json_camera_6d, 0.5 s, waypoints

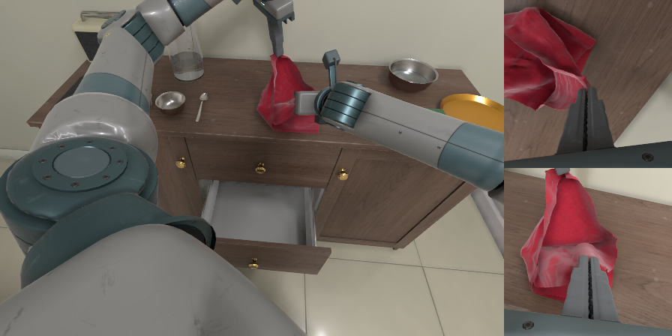R 152 -185 688, -5 -31 95, 100 -2 4, 2. L 78 -349 758, 20 42 89, -48 -75 46, 1. Camera 1339, 0 -63 -78
{"right": {"position": [0.152, -0.185, 0.688], "rotation": [-0.008, -0.952, -0.306, 0.999, -0.022, 0.041], "gripper": 0.002}, "left": {"position": [0.078, -0.349, 0.758], "rotation": [-0.857, 0.513, -0.052, -0.477, -0.748, 0.461], "gripper": 0.001}}

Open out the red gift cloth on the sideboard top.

{"right": {"position": [0.128, -0.248, 0.547], "rotation": [-0.023, -0.904, -0.427, 0.981, -0.103, 0.166], "gripper": 0.000}, "left": {"position": [0.062, -0.471, 0.693], "rotation": [-0.992, 0.058, 0.109, -0.020, -0.947, 0.321], "gripper": 0.000}}
